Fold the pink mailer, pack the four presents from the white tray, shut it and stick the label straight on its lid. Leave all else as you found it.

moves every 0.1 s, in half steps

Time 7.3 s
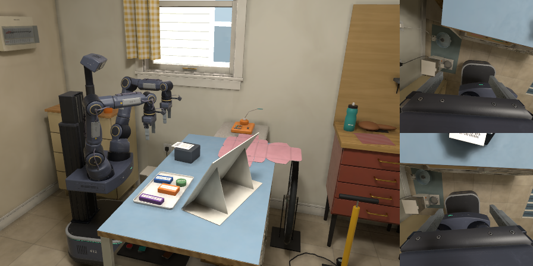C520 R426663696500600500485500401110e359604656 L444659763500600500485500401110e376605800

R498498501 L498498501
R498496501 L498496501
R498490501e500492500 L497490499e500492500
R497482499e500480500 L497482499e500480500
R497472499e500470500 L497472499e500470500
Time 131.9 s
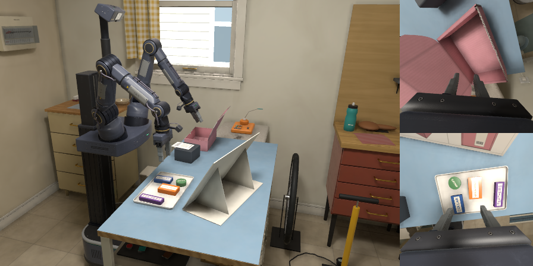C520 R459654591505600499467500406068e396550616 L500651738548588501439532572034e426537746

R526610440501502506500 L501482594469420510500
R523592448500502504500 L500482597469418510500e498496549
R516568462502502504500 L500484597469418510500e499498542
R506536480 L497482596469418510500e500498539
L498482597468418508500e503500540
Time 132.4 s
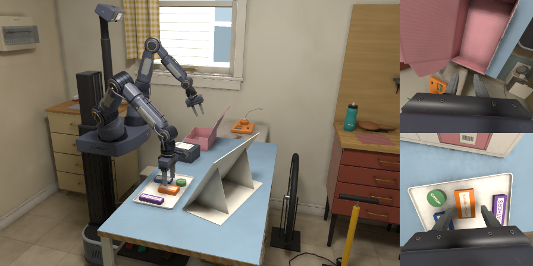C520 R464675580499600501465501406069e410566607 L500647762536593507407536503034e425535759

R500496500497500499500 L499482595468420508500e507502534
L500482592469420510500
L500482592469418510500
L501482590471420509500
L500482592469420510500
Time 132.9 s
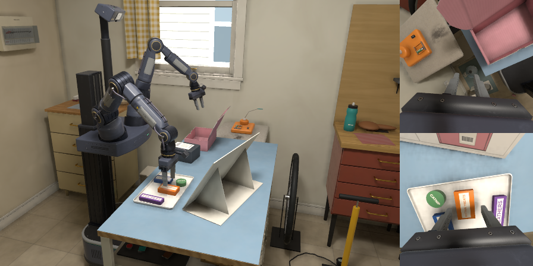C520 R464675580500600500465500406069e410566607 L501643786525597502429520432034e428536767

L501482590468422508500
L500486572475436507500
L499488551483454506500
L500494529492474501500
hold
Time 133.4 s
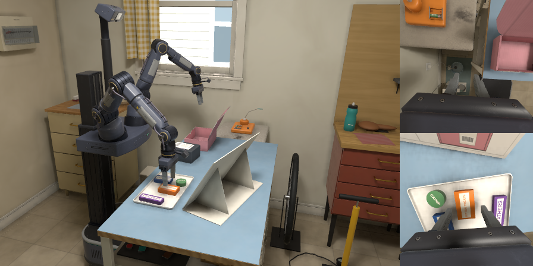C520 R464675580500600500465500406069e410566607 L501640802520598494471500404034e434539770

L498498501500500500500
hold
hold
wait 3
R500500500
hold
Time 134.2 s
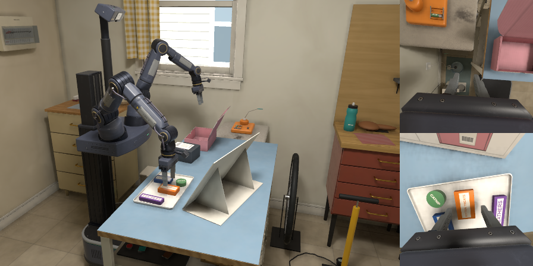C520 R464675580500600500465500406069e410566607 L501640802520598494471500404034e434539770

hold
hold
R495532504
R493562508
R492570506 L497500499
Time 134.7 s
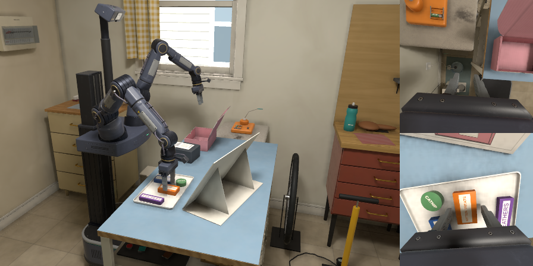C520 R464683581500600500465500406069e412569606 L501640802520598494471500404034e434539770

R496546502
R496524502
R496508502
hold
R498498501500500500472
L498498501
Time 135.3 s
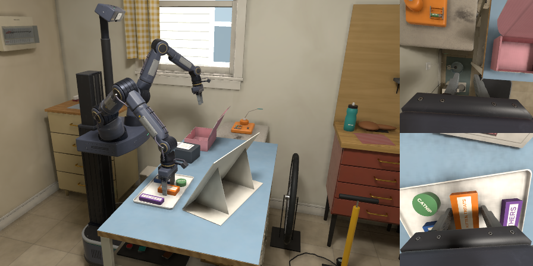C520 R463688581500600500465500406069e414573604 L501640802520598494471500404034e434539770

R500498500
hold
hold
hold
R498496501
R498478501
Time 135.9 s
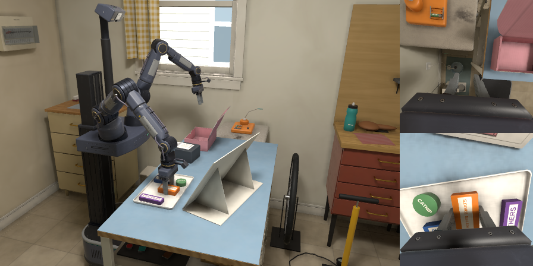C520 R463688581500600500465500406053e414573604 L501640802520598494471500404034e434539770

R498460501
R498466501
hold
R498498501
hold
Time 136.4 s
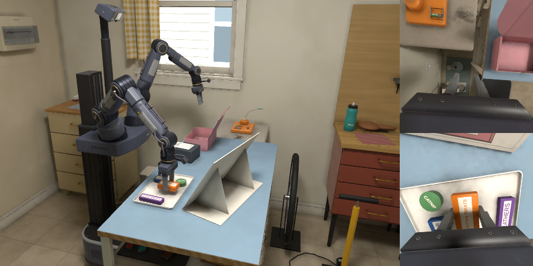C520 R463682581500600500465500406053e412569606 L501640802520598494471500404034e434539770

R499492507
R506460532
R515430563
R522424593499498498500
R523446610500498500500e498460545
